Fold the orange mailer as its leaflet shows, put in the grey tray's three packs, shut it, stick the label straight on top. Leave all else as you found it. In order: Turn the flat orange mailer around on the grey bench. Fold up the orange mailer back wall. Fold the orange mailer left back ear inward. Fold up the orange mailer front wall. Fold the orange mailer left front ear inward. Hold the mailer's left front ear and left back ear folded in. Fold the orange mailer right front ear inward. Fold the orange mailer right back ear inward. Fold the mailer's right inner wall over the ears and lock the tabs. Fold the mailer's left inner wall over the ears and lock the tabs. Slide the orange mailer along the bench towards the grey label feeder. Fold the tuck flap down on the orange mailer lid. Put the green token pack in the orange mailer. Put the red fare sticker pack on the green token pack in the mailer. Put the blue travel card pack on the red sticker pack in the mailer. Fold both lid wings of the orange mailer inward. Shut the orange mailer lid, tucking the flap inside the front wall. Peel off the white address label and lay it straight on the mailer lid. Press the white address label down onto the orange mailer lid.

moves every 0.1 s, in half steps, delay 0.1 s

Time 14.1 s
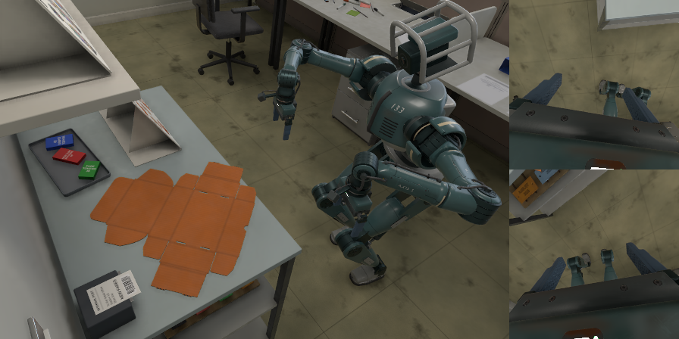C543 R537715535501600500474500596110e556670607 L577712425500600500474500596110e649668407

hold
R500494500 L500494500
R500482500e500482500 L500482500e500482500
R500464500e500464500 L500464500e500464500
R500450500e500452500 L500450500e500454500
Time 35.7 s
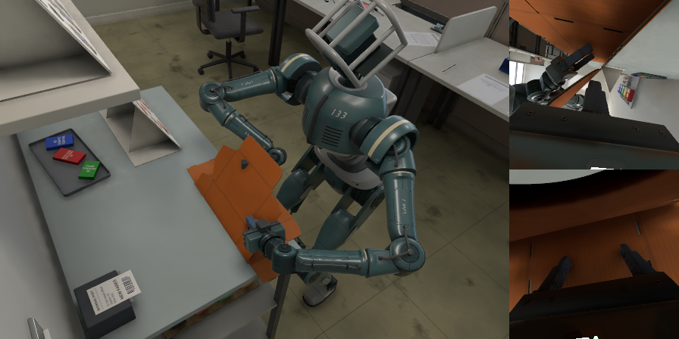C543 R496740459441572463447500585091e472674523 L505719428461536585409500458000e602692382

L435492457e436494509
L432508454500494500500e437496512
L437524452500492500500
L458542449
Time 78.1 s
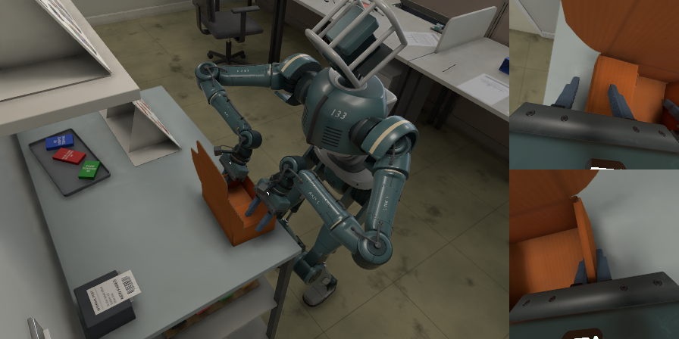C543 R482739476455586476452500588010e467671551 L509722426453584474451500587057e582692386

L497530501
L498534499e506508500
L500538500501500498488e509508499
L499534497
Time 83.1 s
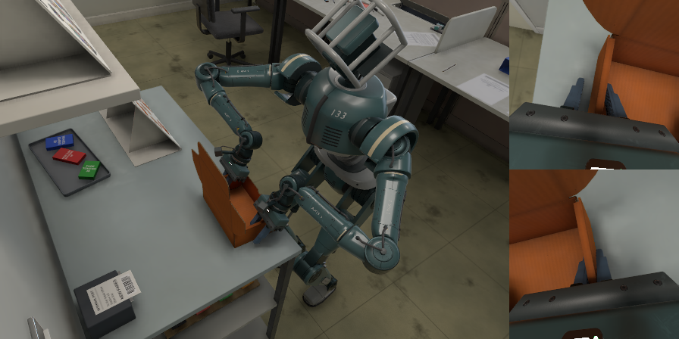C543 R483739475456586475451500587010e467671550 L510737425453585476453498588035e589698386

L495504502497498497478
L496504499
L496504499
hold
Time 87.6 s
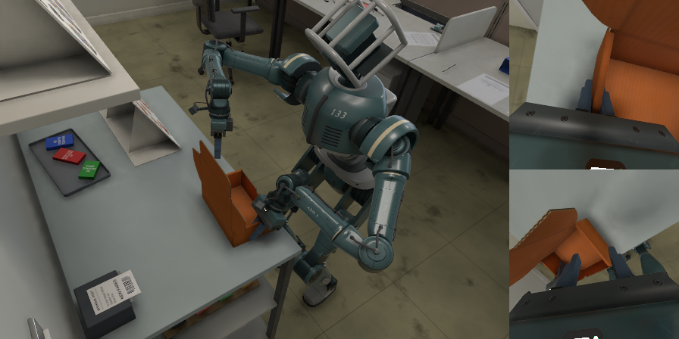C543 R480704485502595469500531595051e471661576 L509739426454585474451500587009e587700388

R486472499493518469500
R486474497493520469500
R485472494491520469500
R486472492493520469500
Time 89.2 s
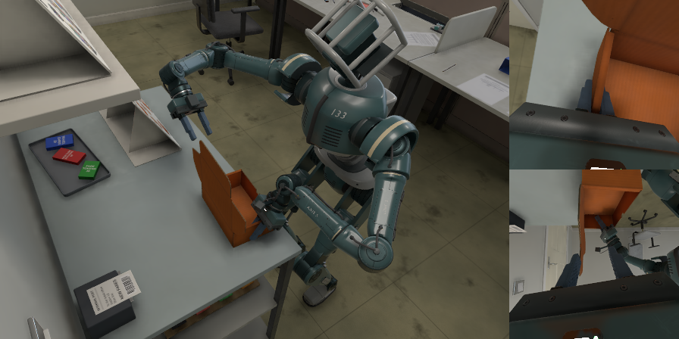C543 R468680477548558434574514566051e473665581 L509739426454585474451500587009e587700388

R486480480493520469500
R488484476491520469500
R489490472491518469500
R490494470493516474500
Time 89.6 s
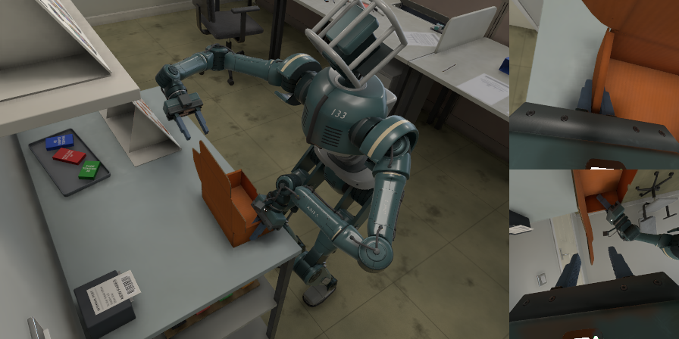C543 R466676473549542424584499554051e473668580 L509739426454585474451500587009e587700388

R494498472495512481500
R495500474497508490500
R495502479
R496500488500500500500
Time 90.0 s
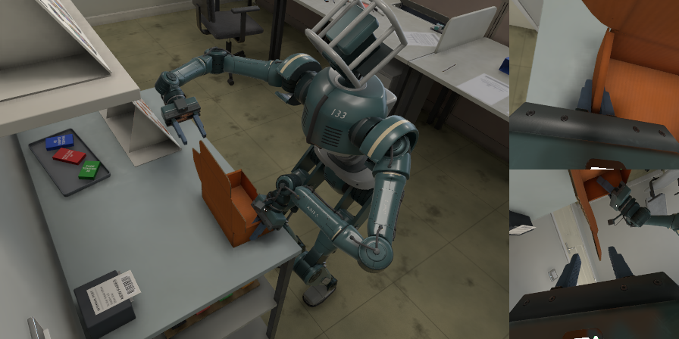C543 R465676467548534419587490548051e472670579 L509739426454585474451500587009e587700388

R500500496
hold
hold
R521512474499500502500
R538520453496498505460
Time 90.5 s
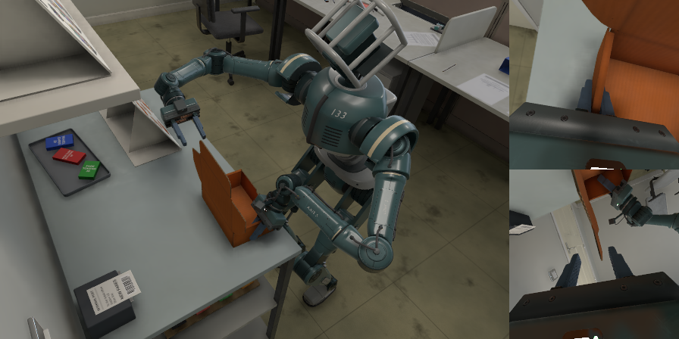C543 R464676466548534419587490548051e472670577 L509739426454585474451500587009e587700388

R532518461499498504460
R512506485499500502460
R501502498500500500461
hold
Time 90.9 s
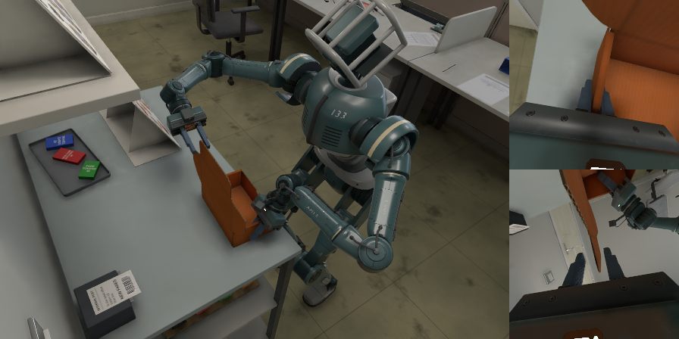C543 R470678460548534419587493549030e471671574 L509739426454585474451500587009e587700388

hold
R500500500
hold
R500500500499500502500
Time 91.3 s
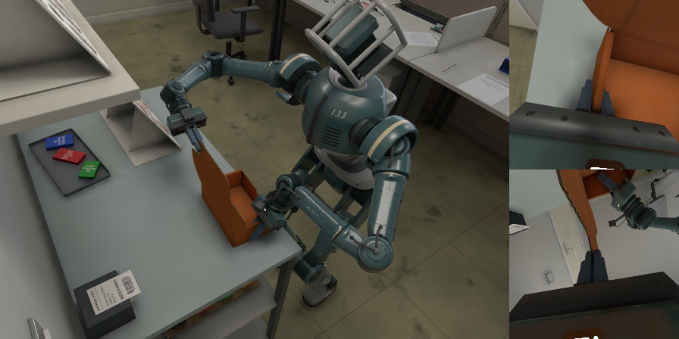C543 R470679460548534419587493549002e471671574 L509739426454585474451500587009e587700388

R501500503494500509500
R505500504490500520500
R509500506485500526500e508494524
R509500506483500532500e508498523
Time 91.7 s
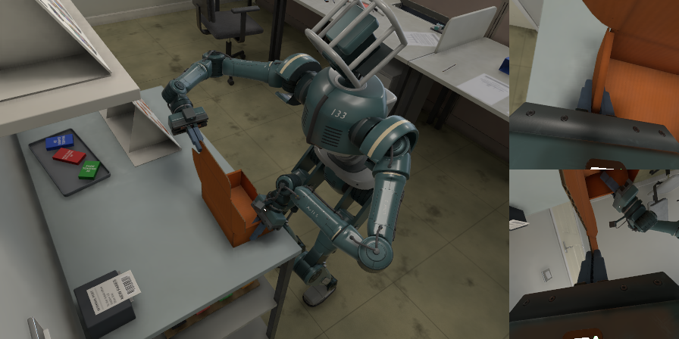C543 R471679460546534418587500549002e471672575 L508739426454585474451500587009e587700388

R509502506481500533500e511504528
R509504506480500535500
R510504506480500535500
R509504506480500535500
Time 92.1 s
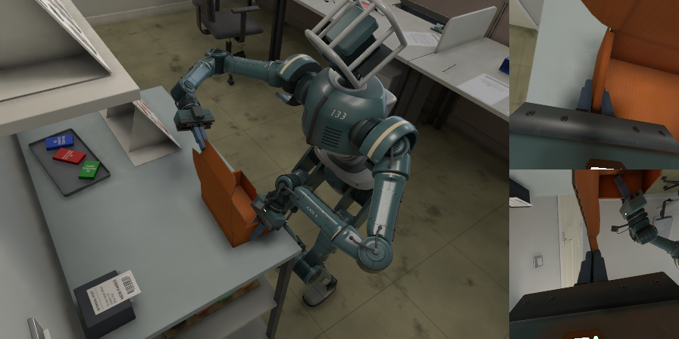C543 R473679461538533414584526547002e473672580 L508739426455585474451500587009e586700388

R509506506480500535500
R507506505480500535500
R507508505482500536500
R507508505482500536500
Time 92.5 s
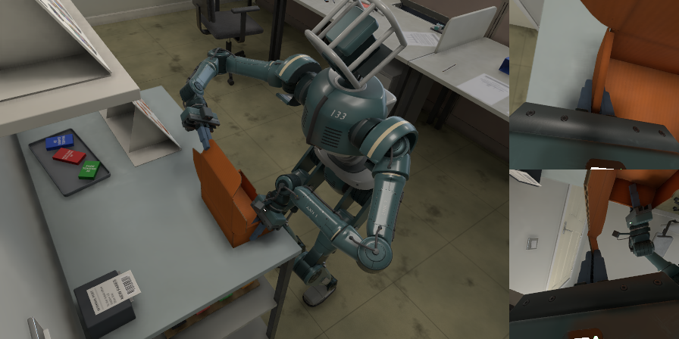C543 R475680463531529409575552542002e475674585 L508739426455585474451500587009e586700388

R507510505482500536500
R507510505482500534500
R507512505482500534500
R505512504482500536500
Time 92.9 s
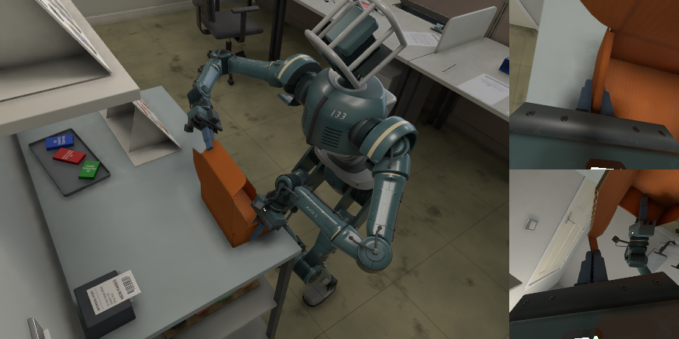C543 R477681464525523406559573533002e478677589 L508739426455585474451500587009e586700388

R505512504482500536500
R506514502482500534500
R504514501482500534500
R504514501482500534500
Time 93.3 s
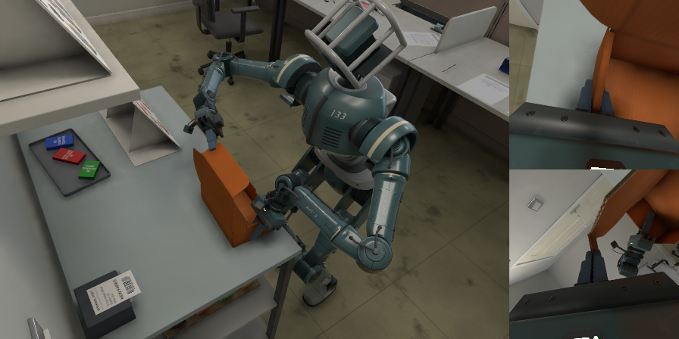C543 R478683464520515403539589522002e480681592 L508739426455586474451500587009e586700388

R504516501482500534500
R504516501482500534500
R503516499482500534500
R503516499483500532500
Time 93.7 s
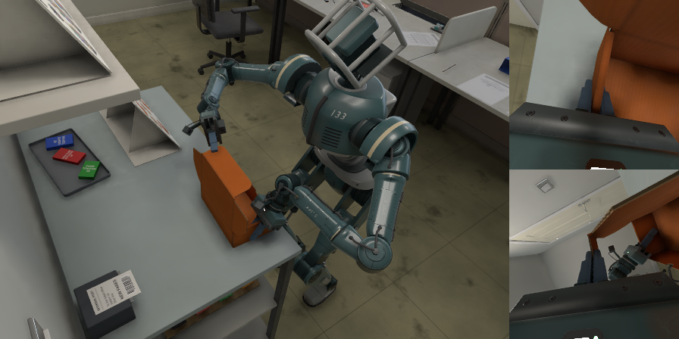C543 R479686465517504402513599507002e484691593 L508739426455586474451500587009e586700388

R501516498483500532500
R501516498483500532500
R501516496483500532500e521548489
R500516496483500532500
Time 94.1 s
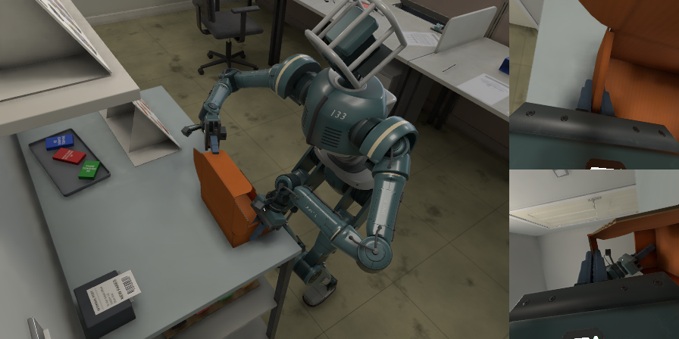C543 R479688465517496401493600495002e488700592 L508739426455586474451500587009e586700388

R500516496486500529500
R499514497489500523500
R499512497495500513500
hold
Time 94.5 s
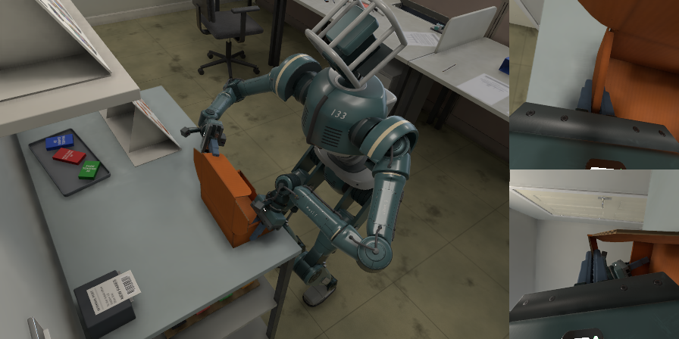C543 R479690465518488402471594483002e493710589 L508739426455586474450500587009e586700388

hold
hold
R501504498509500488540
R501500498513500477540
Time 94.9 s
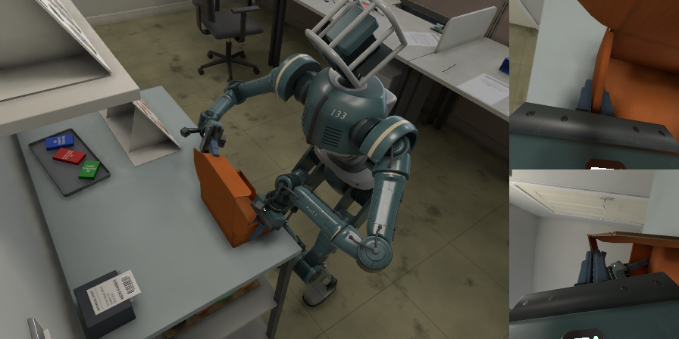C543 R479690465518488402472595484003e492709589 L508739426455586474450500587009e586700388

R502496501517500472540
R502492505518500471538
R499490513518502471500
R496490522515502472500 L498506499
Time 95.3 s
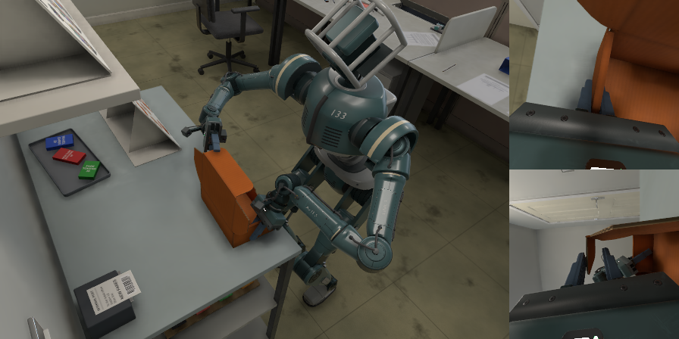C543 R480689466517496402490599494034e489702592 L508739426455586474451500587009e586700388

R493492540512500479500 L487506495
R490496554508498486528 L471506491
R480502557e536500540 L456506485499498504500
R471506551e535520525 L446506483499496504500
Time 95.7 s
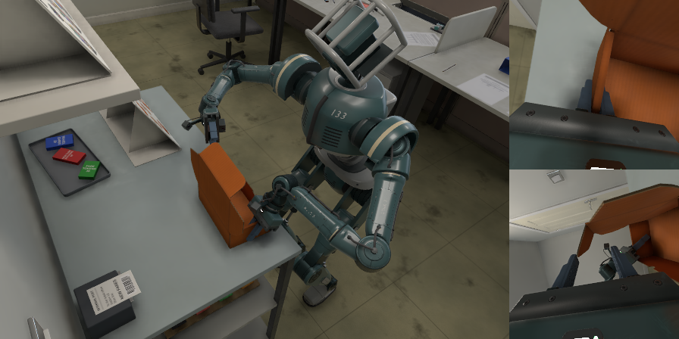C543 R478687475516501401503600502063e490693600 L505739425455586475451500587009e585700388

R464508548507498505500e524506520 L440506479499496504500
R462508547516498508500e511474521 L433506478499496504500
R462508547525498514500 L431506477499496504500
R462510547530496516500 L433506478499496504500
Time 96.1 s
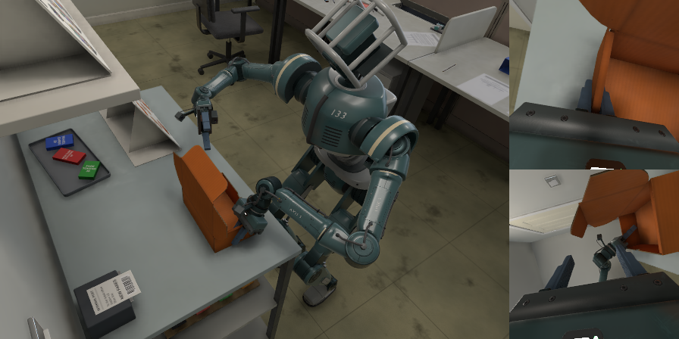C543 R471689485517509402499600509076e496692605 L493739421456586473448500586009e578699391

R462508547534494518500 L440506479e467492513
R462508547534496518500 L447506481499498504500
R462508547534496518500 L455506484
R462510547534496518500 L464506488499498502526
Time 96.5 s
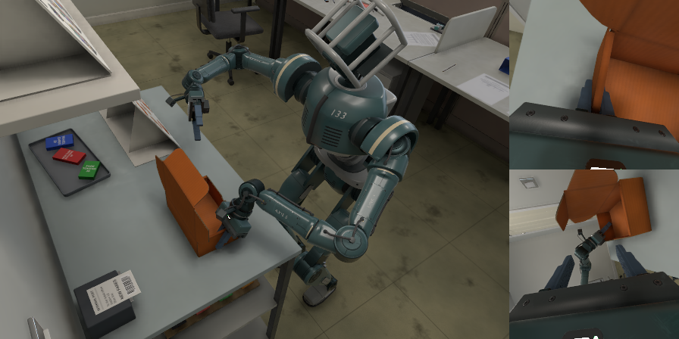C543 R463690495518534408486594532076e495680608 L481739417456586472447500585009e571697394

R462508547534496518500 L478506491
R464510548534496518500 L491506496
R464508548534496518500
R462510547534496518500 L500502500
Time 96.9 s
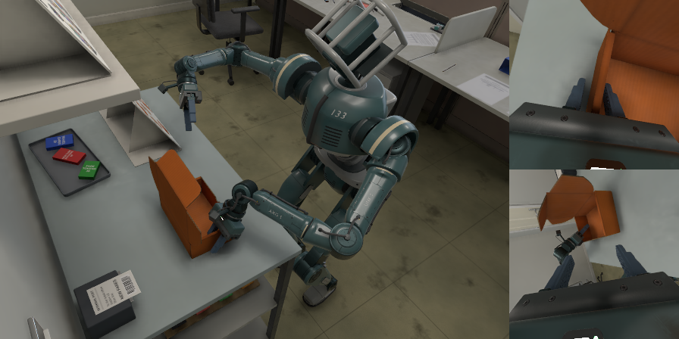C543 R455692505515557419473581552076e493677608 L478739416456585472446500584035e568697396

R462508547533496519500 L507480505
R464508548534496518500 L513448510
R466508549534496518500 L521414512
R464508548534496518500 L525406514
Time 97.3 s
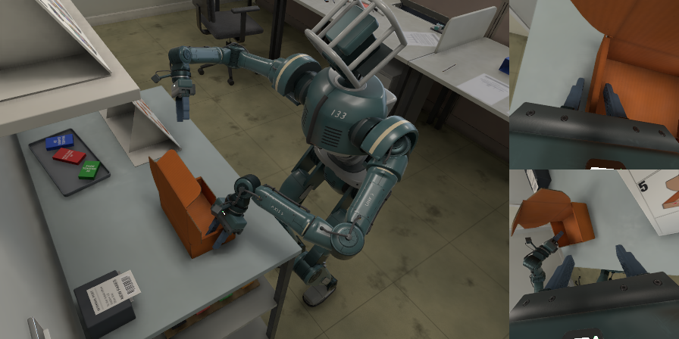C543 R448694515508576436462562569076e490678605 L479732417456585472446500584035e568695395

R464510548534494518500 L517436511
R464508548534494518500 L507476505
R464508548534496518500
R464508548533496519500
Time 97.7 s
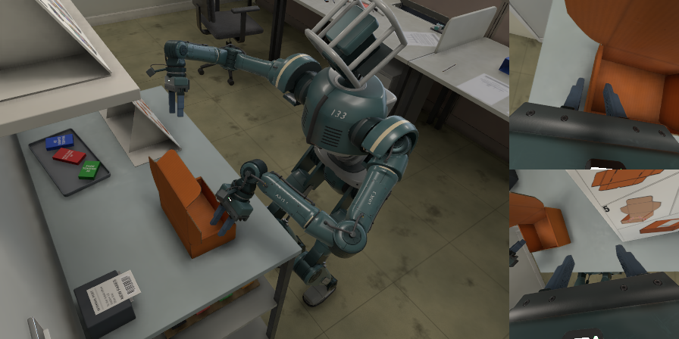C543 R440696526499590456452538579076e486678601 L482721419456585472446500584035e567691393

R464508548533496519500
R464508548534496518500
R464508548533496515500
R467508547529496514500
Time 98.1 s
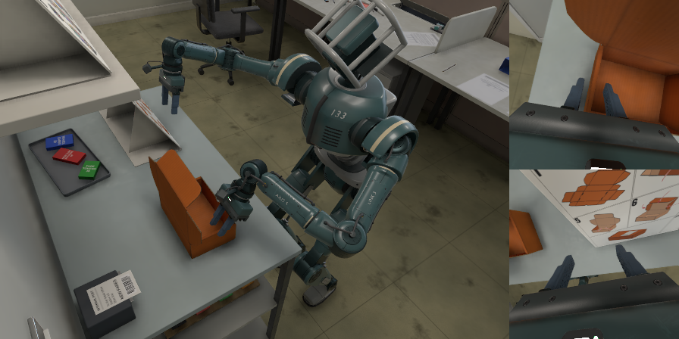C543 R433697536488597479447512584076e484678598 L482721419456585472446500584035e567691393

R468506543518498509500
R472506538
R476506534
R482506525
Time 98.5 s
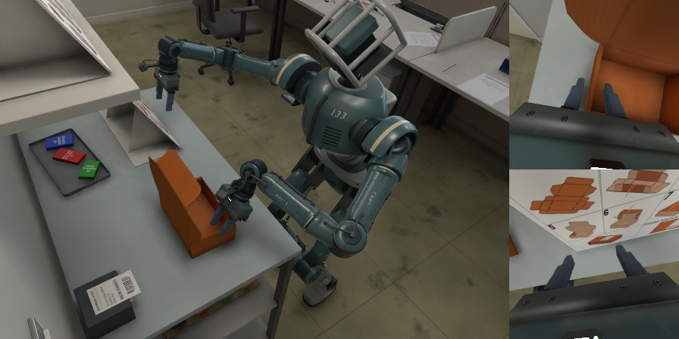C543 R426699544483598489445500584076e484677598 L482721419456585472446500584035e567691393

R488502515
hold
hold
hold
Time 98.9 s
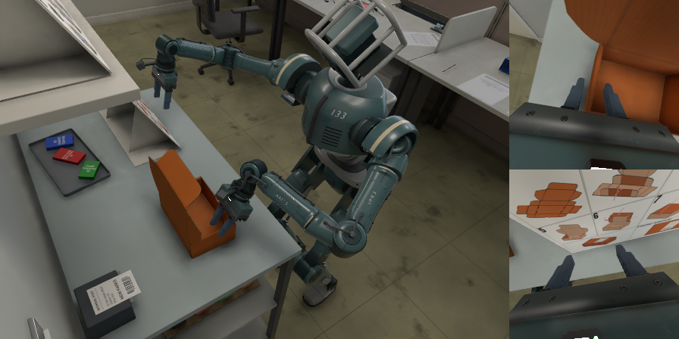C543 R424699547483598489445500584076e484677599 L482721419456585472446500584035e567691393

hold
hold
R502500501
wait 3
R500498500e503492503 L500496500e499490497
R500488500e503482503 L500488500e499480497
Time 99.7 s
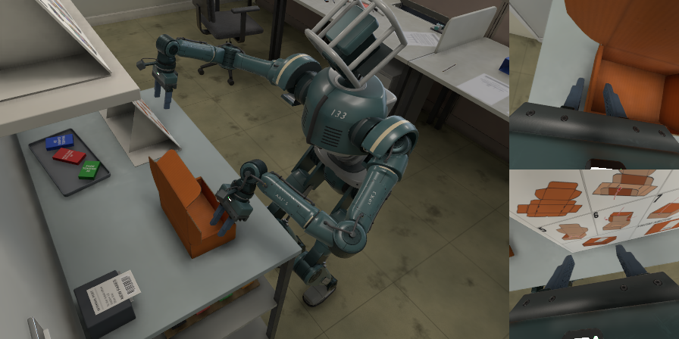C543 R424699547483598489445500584076e485676599 L482721419456585472446500584035e567691393

R500472500e501470503 L500474500e501470498
R501458498e500462500 L500460500e500462500
R501450498e499458497 L500448500e498454499
R500450500e499460497 L500448500e498454499
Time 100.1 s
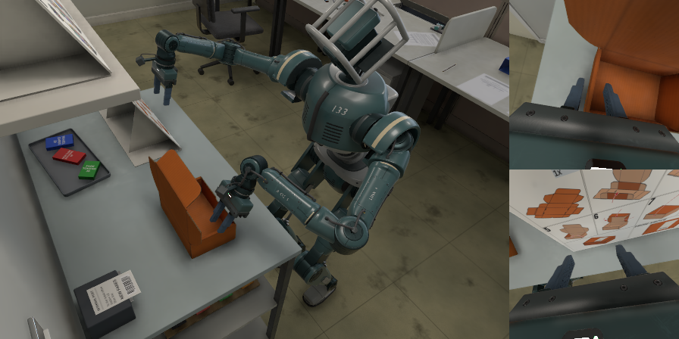C543 R424694547483598489445500584076e485671599 L482716419456585472446500584035e567685393

R500454500e500460500 L500456500e500458500
R500458500e500460500 L500460500e500460500
R500462500e502460501 L500462500e500462500
R500462500e502462501 L500462500e500460500
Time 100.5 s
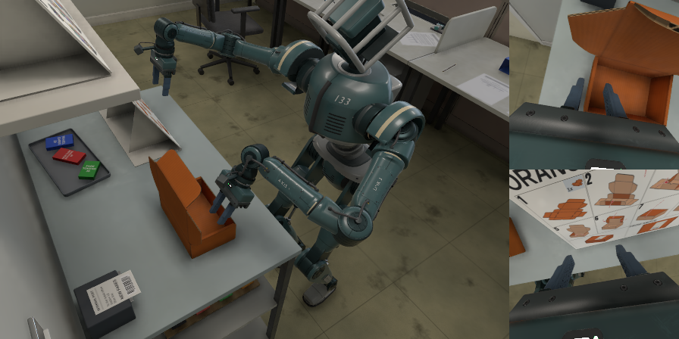C543 R424683547483598489445500584076e484660599 L482705418456585472446500584035e567674393

R500460500e502460501 L500460500e500460500
R498458499e500460500 L500460500e500460500
R500462500e502460501 L500462500e500462500
R500462500e502460501 L500462500e500460500
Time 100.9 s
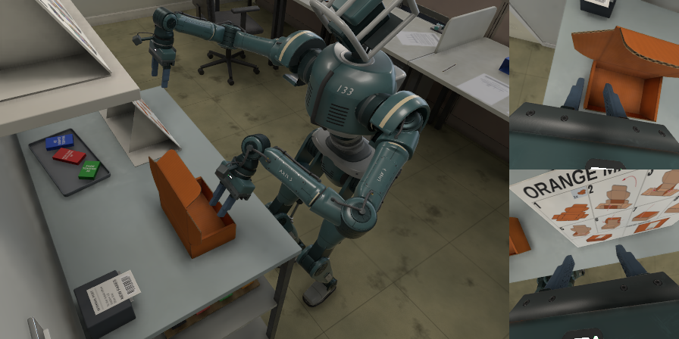C543 R424676547483598489445500584076e484654599 L482698418456585472446500584035e567667393

R500462500e501460503 L500462500e500460500
R500462500e502462501 L500462500e500462500
R500468500e503462503 L500468500e502464501
R500480500e505468504 L500480500e502472501
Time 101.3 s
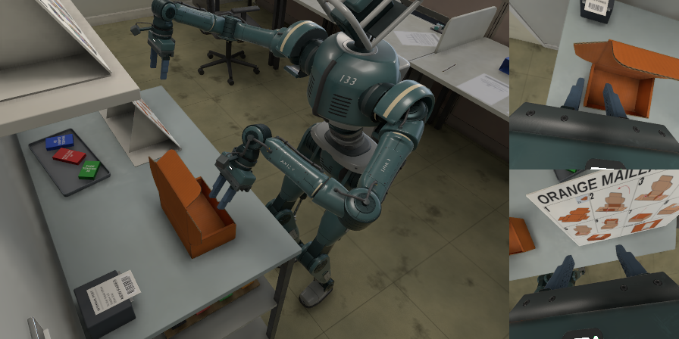C543 R424667547483598489445500584076e484646599 L482690418456585472446500584035e567659393

hold
R500500500
hold
L500496500
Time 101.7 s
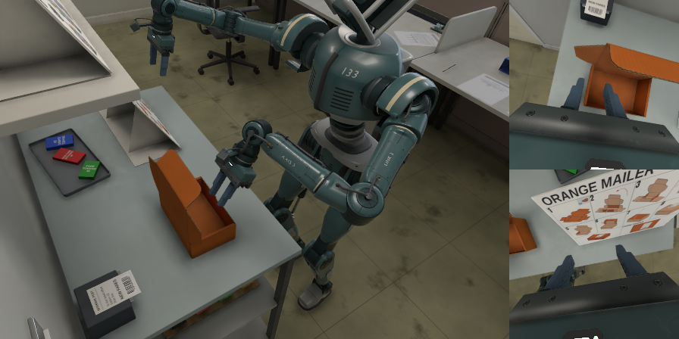C543 R424665547483598489445500584076e485641599 L482687419456585472446500584035e567656393

hold
hold
B499498503
B497495508
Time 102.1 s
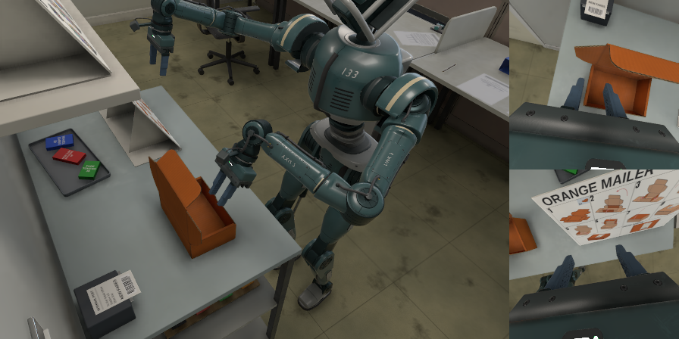C543 R424665547483598489445500584076e485642599 L482687419456585472446500584035e567656393

B495491514
B493488519
B491484523
B489481528
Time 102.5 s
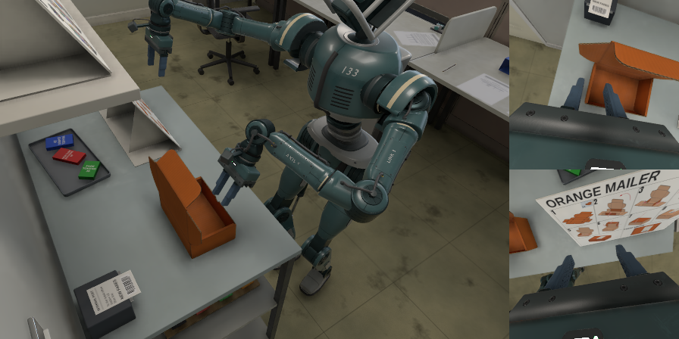C543 R422665544484598488442500581076e480642599 L486687419457585470443500582035e573656398

B487479532
B486476537
B485473541
B484470545
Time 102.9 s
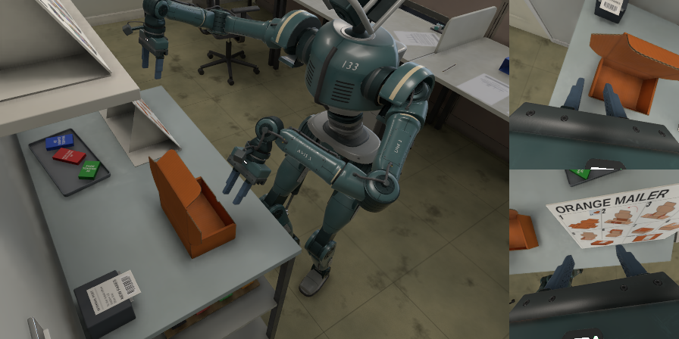C543 R420665540485598487435500576076e473642599 L493687420459585466436500577035e581656405

B483468548
B482466551
B480464554
B479463556
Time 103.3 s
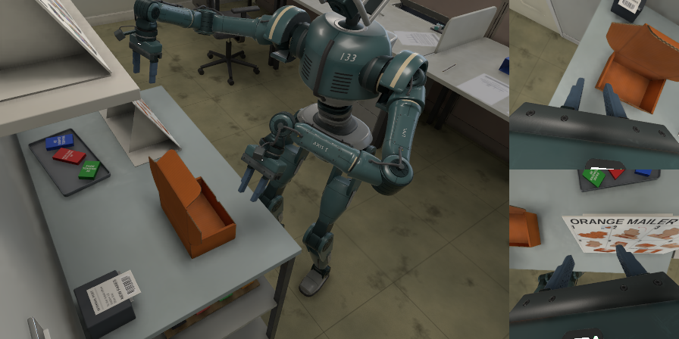C543 R415665530487598485424500565076e456642597 L506687423465585460425500566035e597656425

B479461559
B479460561
B478458562
B478458563
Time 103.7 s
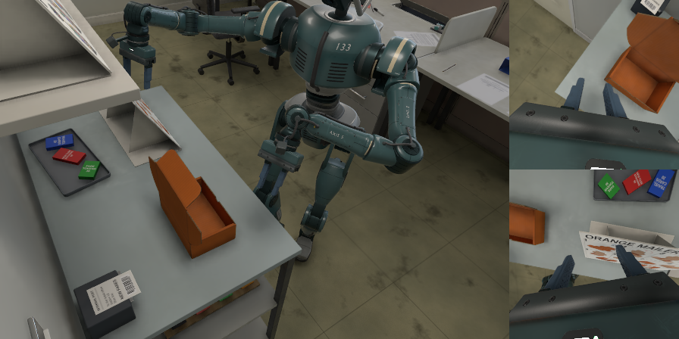C543 R412665520489598483415500553076e445642593 L519687428471585456416500554035e606656441

B477457564
B477458564
B477458563
B478458563
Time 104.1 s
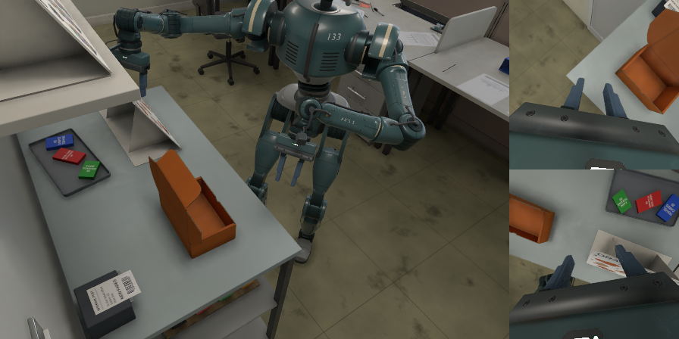C543 R410665508493598481407500536076e429642586 L532687437480585451407500537035e616656465

B478458562
B479459561
B479461559
B480462557
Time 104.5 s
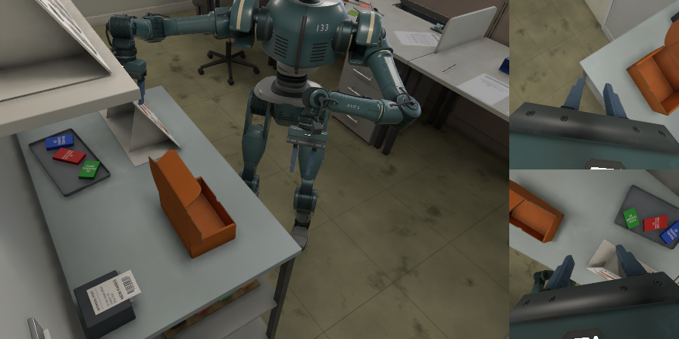C543 R411665496496598480402500519076e415642575 L543687448489585448402500520035e621656491

B480464554
B481466551
B482468548
B484470545
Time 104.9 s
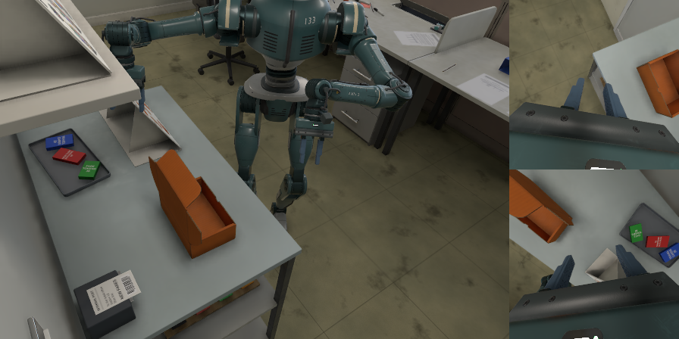C543 R413665485499598480400500503076e405642565 L552687459498585447400500504035e622656514

B485473541
B486476537
B488479533
B490481529
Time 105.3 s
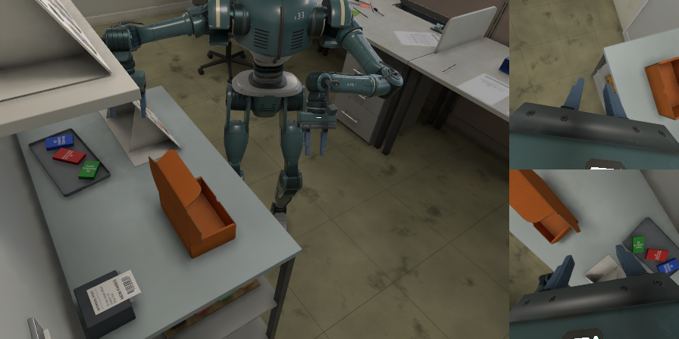C543 R416665477502598480400500491076e399642555 L557687468504585447400500492035e619656531

B491484524
B493488519
B495491514
B497494509
